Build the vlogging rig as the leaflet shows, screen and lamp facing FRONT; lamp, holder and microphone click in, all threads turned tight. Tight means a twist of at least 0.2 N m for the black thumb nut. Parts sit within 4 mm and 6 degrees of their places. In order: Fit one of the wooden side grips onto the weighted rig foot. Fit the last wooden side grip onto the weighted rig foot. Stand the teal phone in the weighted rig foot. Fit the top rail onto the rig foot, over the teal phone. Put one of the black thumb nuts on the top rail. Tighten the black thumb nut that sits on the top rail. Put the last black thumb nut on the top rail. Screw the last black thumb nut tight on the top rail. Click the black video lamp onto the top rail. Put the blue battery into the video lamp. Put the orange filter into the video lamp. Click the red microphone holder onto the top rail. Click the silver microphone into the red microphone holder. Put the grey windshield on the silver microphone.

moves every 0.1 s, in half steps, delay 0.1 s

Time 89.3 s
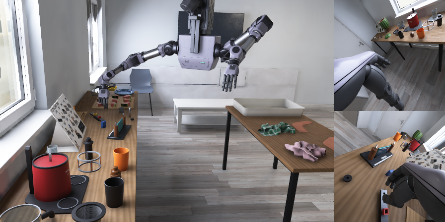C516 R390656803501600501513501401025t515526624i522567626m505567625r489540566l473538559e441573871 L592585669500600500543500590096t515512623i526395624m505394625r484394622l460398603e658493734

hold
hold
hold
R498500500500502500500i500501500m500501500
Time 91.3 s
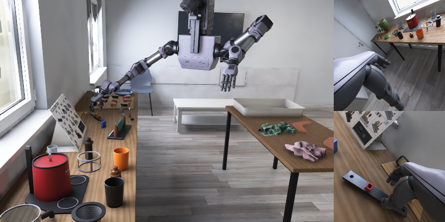C516 R368669815500600499417500444045t515517624i523577626m505577626r489540566l473538559e451590872 L592585668500600500543500590096t515512623i526395624m505394625r484394622l460398603e658493734

hold
hold
R502516499502500500500
R505532497
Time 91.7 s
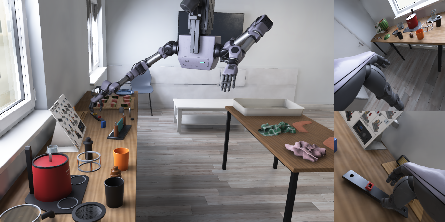C516 R368670815500600500417500444045t515517624i523577626m505577626r489540566l473538559e451592871 L592585668500600500543500590096t515512623i526395624m505394625r484394622l460398603e658493734

R505544497
R502544500500502500500
R500540500
R500532500
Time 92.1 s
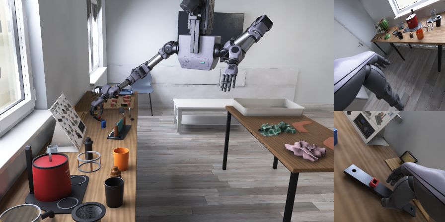C516 R369678814500600500417500444045t515517624i523577626m505577626r489540566l473538559e454597866 L592585668500600500543500590096t515512623i526395624m505394625r484394622l460398603e658493734

R500518500
R500506500
hold
hold
Rt500502500i500498500m500498500
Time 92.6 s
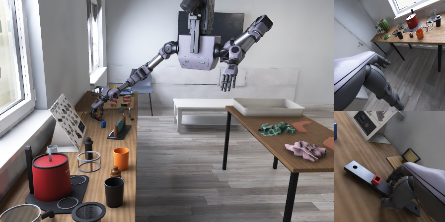C516 R369681814500600500417500445044t515517624i523577626m505577626r489540566l473538559e455600863 L592585668500600500543500590096t515512623i526395624m505394625r484394622l460398603e658493734

Rt500506500i499495500m500495500
Ri499494500m500495500
Ri499494500m500495500
Rt500504500i499494500m500494500
Ri499494500m500494500
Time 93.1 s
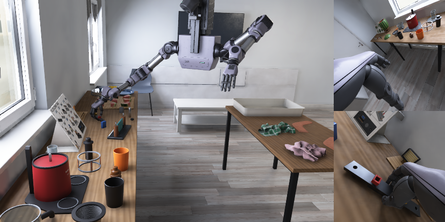C516 R369681814500600500417500445033t515523624i523570626m505571626r489540566l473538559e455600863 L592585668500600500543500590096t515512623i526395624m505394625r484394622l460398603e658493734

Rt500503500i499494500m500494500
Rt500501500i500499499m500494499
Rt501512497i499494498m500495498r500500499l500500499
Rt503526492i499488496m500490495r500500497l500500498
R500498500t504536486i499483494m500485493l500500497
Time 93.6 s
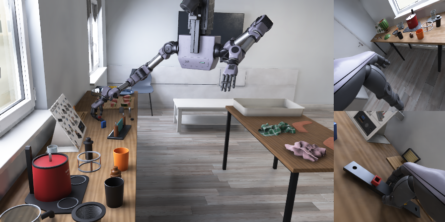C516 R369681814500600500417500445026t515525624i522566625m505566626r489540566l473538559e455600863 L592585668500600500543500590096t515512623i526395624m505394625r484394622l460398603e658493734

R500486500t504534487i499483494r500500497
R500470500t504534487i499482494m500484493r500500497l500500498
R498458501l500500498
R498454500r500500497l500500498
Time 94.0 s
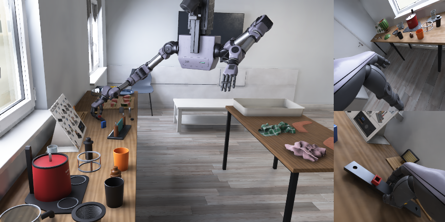C516 R369679814500600500417500445024t514527624i522565625m505566625r489540562l473538556e454599865 L592585668500600500543500590096t515512623i526395624m505394625r484394622l460398603e658493734

R498460500
R500470500r500501497l500501498
R500482500
hold
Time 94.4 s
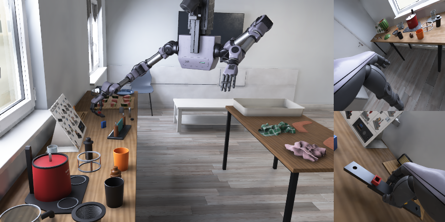C516 R369670814500600500417500445024t514527624i522565625m505566625r488541558l473538553e452592872 L592585668500600500543500590096t515512623i526395624m505394625r484394622l460398603e658493734

Rr500501498l500501498
hold
R503498497
R513494481500504500500
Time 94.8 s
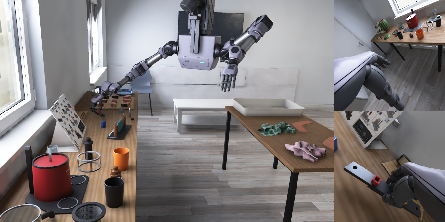C516 R369670814500600500417500445024t514527624i522565625m505566625r488542556l472539551e452592872 L592585668500600500543500590096t515512623i526395624m505394625r484394622l460398603e658493734

R528488462500510500500
R543480441500516500500
R554476425500520500500
R560472414500522500500
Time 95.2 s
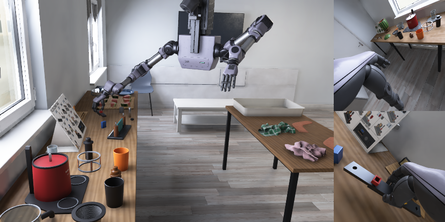C516 R376667805500600500412500452024t514527624i522565625m505566625r488542556l472539551e454594872 L592585668500600500543500590096t515512623i526395624m505394625r484394622l460398603e658493734

R563472412500522498500
R562472414500522498500
R560472414498522500500
R562472414498522500500
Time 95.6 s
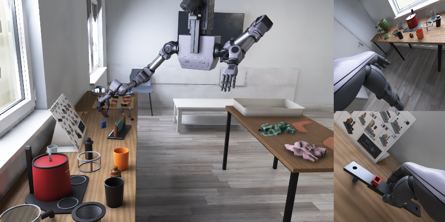C516 R391661785500600500405500469024t514526624i522565625m505566625r488542556l472539551e463609859 L592585668500600500543500590096t515512623i526395624m505394625r484394622l460398603e658493734

R562472414500520500500
R563472412500522498500
R561474412500522498500
R561474412500522500500
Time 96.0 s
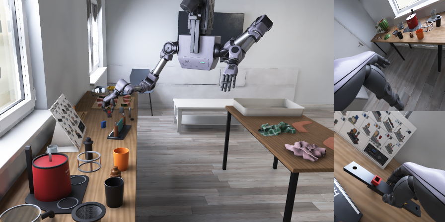C516 R403655767501600499401501485024t514526624i522565625m505566625r488542556l472539551e474619838 L592585668500600500543500590096t515512623i526395624m505394625r484394622l460398603e658493734

R563474412500522500500
R565472413500522500500
R560474414500522500500
R559480418500520500500
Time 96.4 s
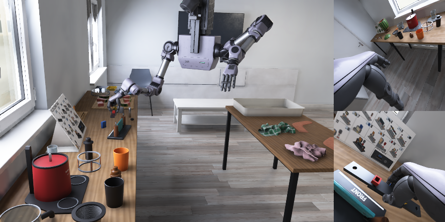C516 R415650751501600499400501499024t514526624i522565625m505566625r488542556l472539551e485622819 L592585668500600500543500590096t515512623i526395624m505394625r484394622l460398603e658493734

R553490427500518500500
R535510451500512500500
R516526477500506500500
R505524495
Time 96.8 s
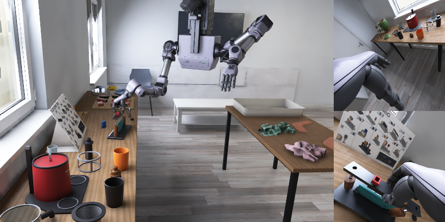C516 R425651738500600499401500511024t514526624i522565625m505566625r488542556l472539551e495619801 L592585668500600500543500590096t515512623i526395624m505394625r484394622l460398603e658493734

hold
R498500500
hold
hold
R500504500t505534486r500501500l500501500
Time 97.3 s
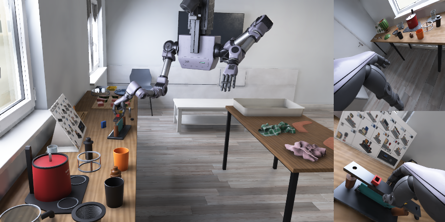C516 R425652738500600499401501511024t514526624i522565625m505566625r488542556l472539551e495619802 L592585668500600500543500590096t515512623i526395624m505394625r484394622l460398603e658493734

R500508498498502500500
R500510498
R498508500
R500510500
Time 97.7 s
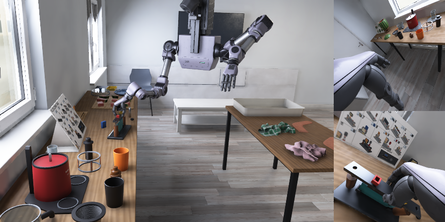C516 R425654737501600498401501511024t514527624i522565625m505566625r488543556l472540551e495619802 L592585668500600500543500590096t515512623i526395624m505394625r484394622l460398603e658493734

R500510500
R500506500
hold
hold
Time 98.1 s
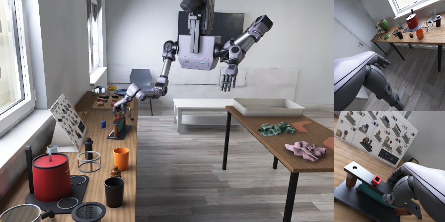C516 R425656737501600498401501511024t514527624i522565625m505566625r488543556l472540551e495619802 L592585668500600500543500590096t515512623i526395624m505394625r484394622l460398603e658493734

hold
R500512500502500500500
R502524500
R502526500
R502520500
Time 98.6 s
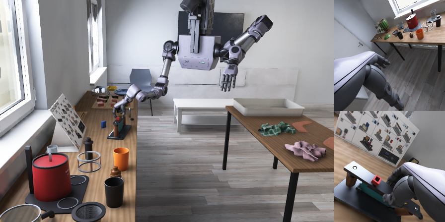C516 R425659737500600499401501511024t514527624i522565625m505566625r488543556l472540551e496620802 L592585668500600500543500590096t515512623i526395624m505394625r484394622l460398603e658493734

R500510500
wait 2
Rt503518495i499491498m500491497
R500500500t499500500i500499500m500499500
Rt500499500i500501500m500501500
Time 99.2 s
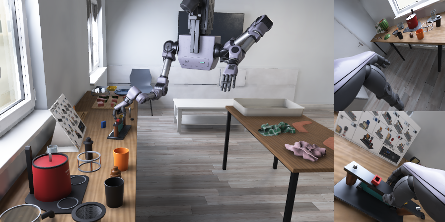C516 R425661737500600499401500511025t515526624i522566625m505566625r488543556l472540551e496620802 L592585668500600500543500590096t515512623i526395624m505394625r484394622l460398603e658493734

R500496500
R500476500t500500499i500501500m500501500
R500454502500498500500i500501500m500501500
R499444514500482500500t500496500i500505500m500505500
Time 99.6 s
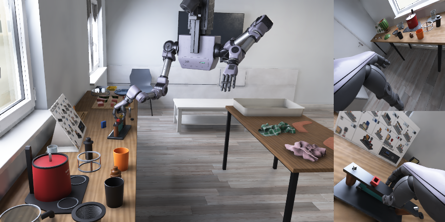C516 R425658738500600499401501511028t514524624i522567625m505568626r488543556l472540551e496620802 L592585668500600500543500590096t515512623i526395624m505394625r484394622l460398603e658493734

R500452533502462500500t500493501i501508500m500508500r500498504l500499504
R499470547502446500500t501492501i501509500m500508500r500499505
R497482553500438500500t501495500i500505500r500499505l500499504
R497488553500436500500r500499506l500499504
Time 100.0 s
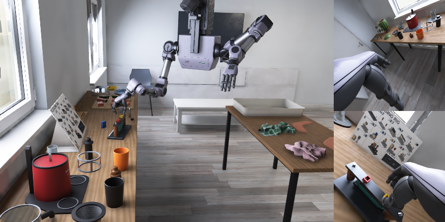C516 R425649745500600500402500482043t515518625i523576625m505576626r488541560l473539555e495623811 L592585668500600500543500590096t515512623i526395624m505394625r484394622l460398603e658493734

R500490551500440500500l500499504
R501492539500452500500r500499504l500499503
R500494527500466500500l500499502
R501496513
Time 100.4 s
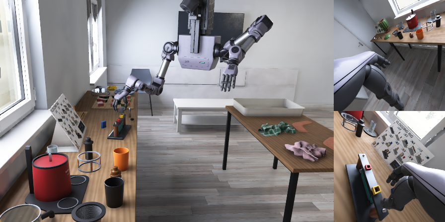C516 R425647754500600500416500445045t515516624i523577625m505577626r489540565l473538559e487625832 L592585668500600500543500590096t515512623i526395624m505394625r484394622l460398603e658493734

R499498504499496498500
hold
R500500500500500500500
hold
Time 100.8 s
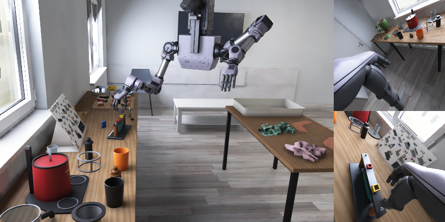C516 R425647755500600500419500441045t515516624i523577625m505577626r489540566l473537559e484624837 L592585668500600500543500590096t515512623i526395624m505394625r484394622l460398603e658493734

hold
B499500500
B492496500
B479488500
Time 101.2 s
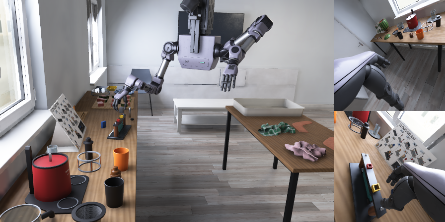C516 R425647755500600500419500441045t515516624i523577625m505577626r489540566l473537559e484624837 L592585669500600500543500590096t515512623i526395624m505394625r484394622l460398603e658493734

B465480500
B456476500
B454475500
B458477500
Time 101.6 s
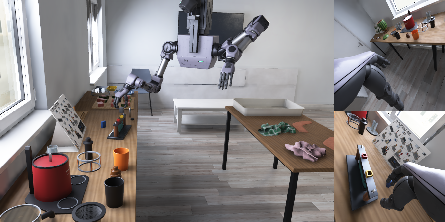C516 R424647772500600500419500441045t515516624i523577625m505577626r489540566l473537559e483624851 L591585685500600500543500590096t515512623i526395624m505394625r484394622l460398603e657493748

B468482500
B483491500
hold
hold
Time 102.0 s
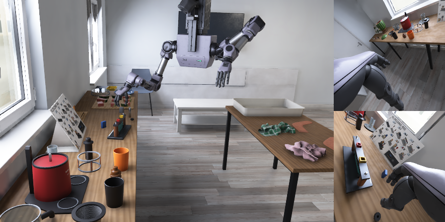C516 R423647786500600500419500441045t515516624i523577625m505577626r489540566l473537559e482624867 L590585699500600500543500590096t515512623i526395624m505394625r484394622l460398603e656493764

hold
hold
hold
R500502502500498500500i500499500m500499500
R499512512500486500500t500503500i500497500m500497500
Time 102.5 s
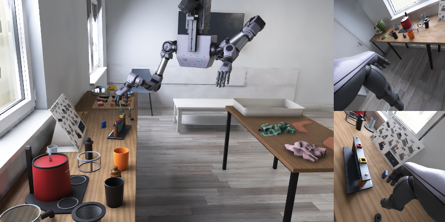C516 R423647785500600500419500441045t515516624i523577625m505577626r489540566l473537559e482624867 L590585698500600500543500590096t515512623i526395624m505394625r484394622l460398603e656493763

R500524525500472500500t500512498i500494499m500494498r500500499l500500499
R499538539500456500500t500501500i500499500m500498500r500500501l500501500
R497546545500446500500t500503500i500497500m500498500r500500501l500501500
R497554553500440500500t500496501i500501500m500502501l500500501
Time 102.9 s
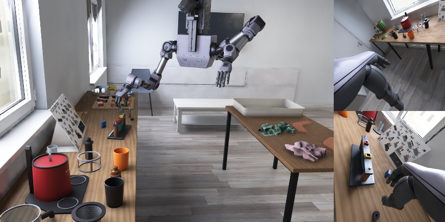C516 R423653791500600500435500424036t515522623i523573625m505573625r489540566l473538559e475619883 L590585698500600500543500590096t515512623i526395624m505394625r484394622l460398603e656493764

R497554553498440500500i500501500m500501500
R498560549498444500500r500500499
R496564540498452500500
R498560524500470498500
